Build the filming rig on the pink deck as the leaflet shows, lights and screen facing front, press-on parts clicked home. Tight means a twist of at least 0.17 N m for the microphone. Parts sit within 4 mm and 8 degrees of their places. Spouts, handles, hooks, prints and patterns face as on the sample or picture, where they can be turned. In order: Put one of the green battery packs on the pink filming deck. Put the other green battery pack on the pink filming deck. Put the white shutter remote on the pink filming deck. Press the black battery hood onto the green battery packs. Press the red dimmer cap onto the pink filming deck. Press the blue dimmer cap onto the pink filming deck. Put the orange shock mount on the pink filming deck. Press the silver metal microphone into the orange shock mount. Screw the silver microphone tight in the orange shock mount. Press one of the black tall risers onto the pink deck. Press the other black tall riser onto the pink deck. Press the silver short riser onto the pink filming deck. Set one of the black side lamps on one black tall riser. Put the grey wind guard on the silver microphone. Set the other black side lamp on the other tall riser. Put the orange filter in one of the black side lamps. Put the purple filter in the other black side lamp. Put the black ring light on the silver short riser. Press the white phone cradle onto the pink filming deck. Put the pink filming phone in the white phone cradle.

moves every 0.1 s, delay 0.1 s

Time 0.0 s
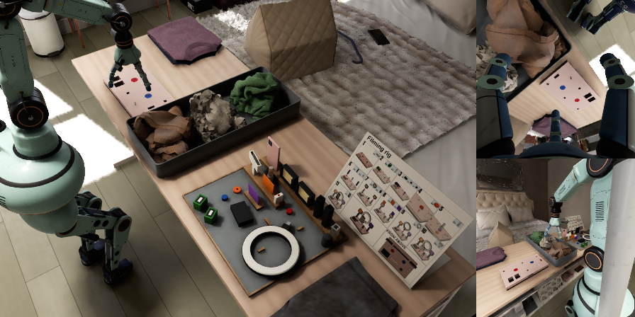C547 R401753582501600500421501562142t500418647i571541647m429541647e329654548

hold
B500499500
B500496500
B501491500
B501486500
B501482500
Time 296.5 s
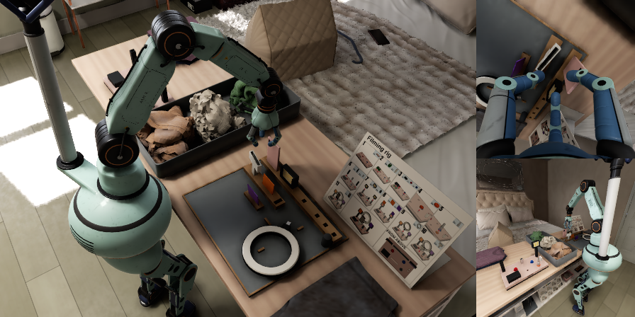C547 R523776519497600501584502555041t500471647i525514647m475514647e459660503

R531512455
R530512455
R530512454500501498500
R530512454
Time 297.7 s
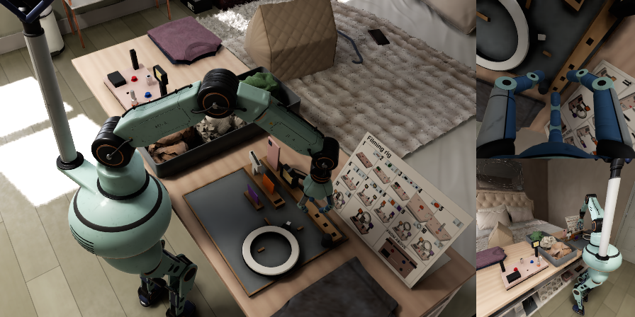C547 R560791462498600501585501553041t500471647i525514647m475514647e486685478

R526517459
R518520472
R509522487
R503515496
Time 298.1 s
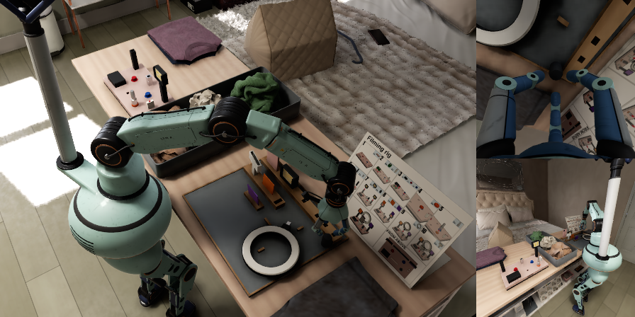C547 R569799447499600501585500553041t500471647i525514647m475514647e493700468

hold
hold
hold
hold
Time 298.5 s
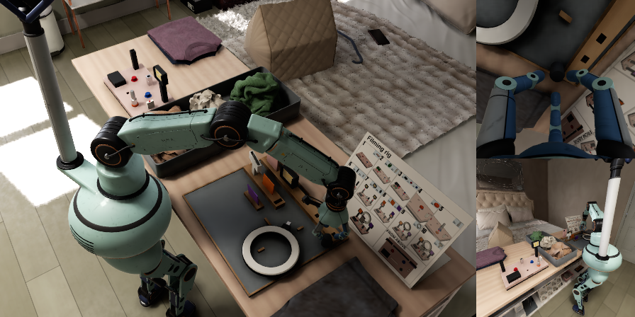C547 R570801446500600501585500553041t500471647i525514647m475514647e494703467

R502509502
R503518502499500500500
R502522501
R501520500
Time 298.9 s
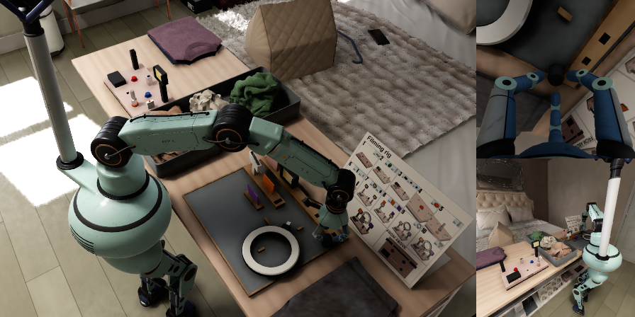C547 R571808447500600500585500553041t500471647i525514647m475514647e495707467

R500512500
R500504500
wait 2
Rt500505500i495497500m504498500
hold
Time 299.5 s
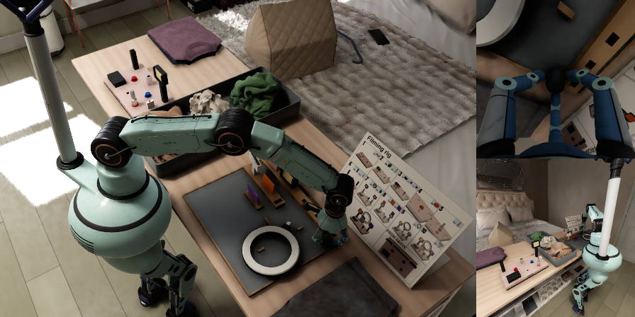C547 R571811447500600500585500553041t500471647i525514647m475514647e496709467

Rt500505500i495497500m505498500
Rt500505500i495497500m505498500
Rt500505500i495497500m504497500
Rt500505500i495497500m504497500
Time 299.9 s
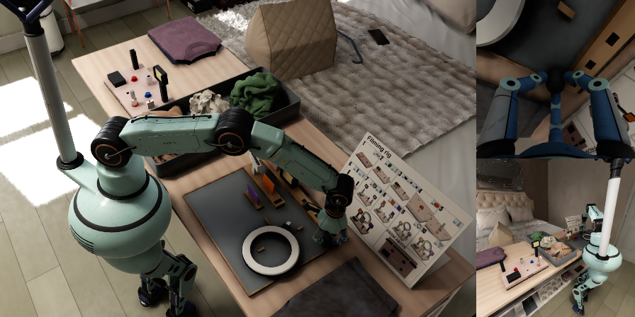C547 R571811447500600500585500553030t500477647i519511647m480512647e496709467

Rt500501499i498498498m502499499
Rt500507497i490494495m509495496
Rt500513494i483490490m516491491
Rt500517492i479488488m521488488
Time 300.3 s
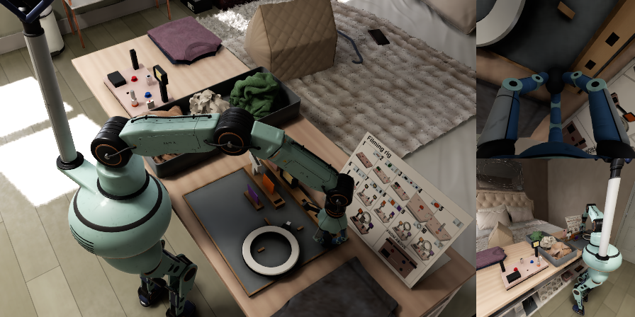C547 R571811447500600500585500553026t500479647i518510647m482511647e496709467

R499494501
R499484502m520489489
R494475510500498500500
R485471523500494500500
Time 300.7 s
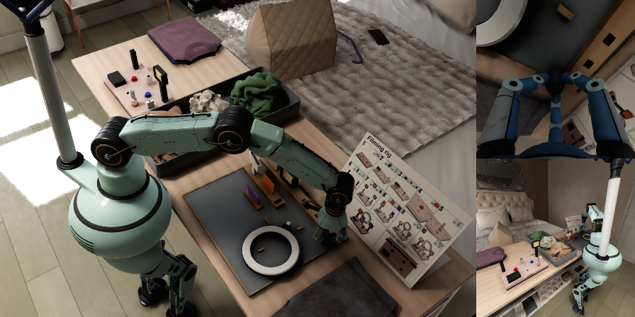C547 R571808447500600500585500553023t500480646i517509646m482510646e495707468

R478473535500491500500
R474478543500490500500
R471482545500489501500
R471484545500489501500
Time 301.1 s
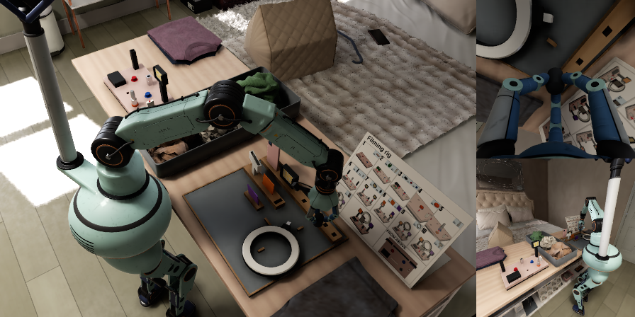C547 R562797461501600500578499563023t500480646i517509646m483511646e489689476

R472484545500489500500
R471483547501489500500
R471483546501489501500
R471483546500489501500
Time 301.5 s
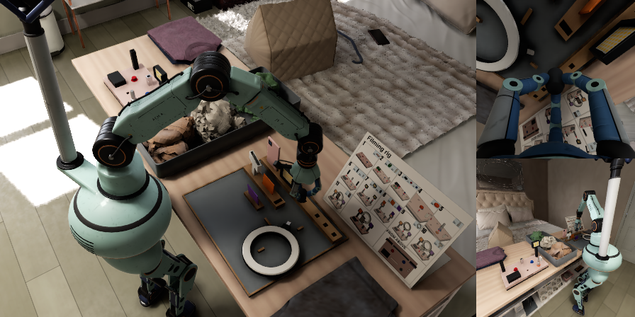C547 R548789484501600500565499576023t500480646i517509646m483511646e477673490

R472483545500489501500
R471483546500489501500
R471483546501489500500
R472484545501489500500
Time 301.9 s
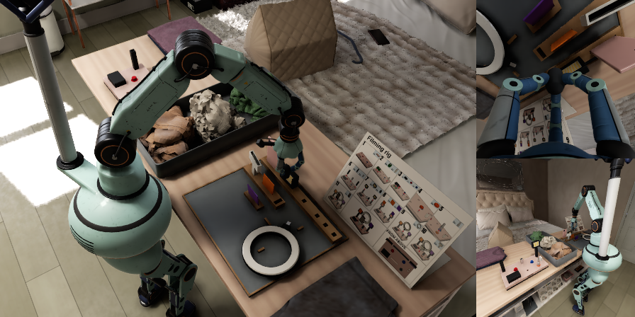C547 R537782501501600500553500585023t500480646i517509646m483511646e469666497

R471484545500488501500
R471484545500489501500
R470484546501489500500
R468485545501488500500i480489489m519488489
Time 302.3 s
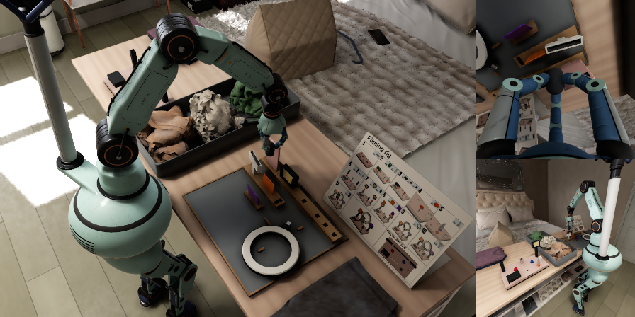C547 R524775521501600500538500593023t500480646i517509646m483511646e458659504

R466486544500488501500
R466487541500489501500
R464489541501488501500
R462490540501488500500
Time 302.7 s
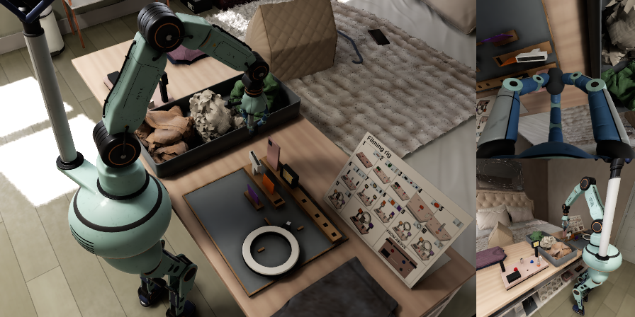C547 R510769540501600500521500598023t500480646i516510646m482510646e447654509

R460491539500488500500
R459492537500488501500
R458493536501488501500
R456495535501488501500
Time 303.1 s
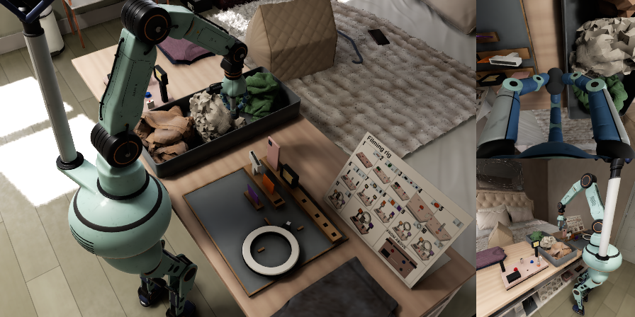C547 R493765557501600500503500600023t500480646i516510646m482510646e438652512

R455496534500488500500
R455498532500488500500
R453499531501488501500
R451500529501488501500
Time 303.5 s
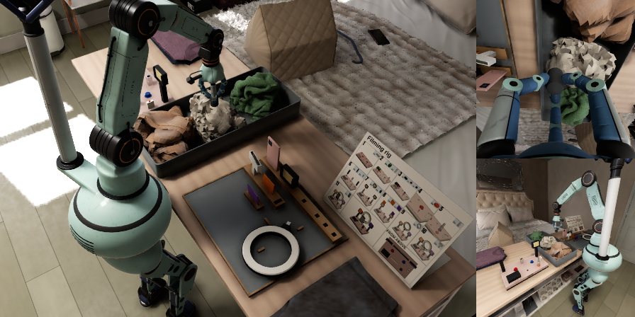C547 R471763574502600500482500598023t500480646i516510646m482510646e429650516

R451501527500488501500
R451501527500488501500
R451502527501489501500
R451502526501489501500
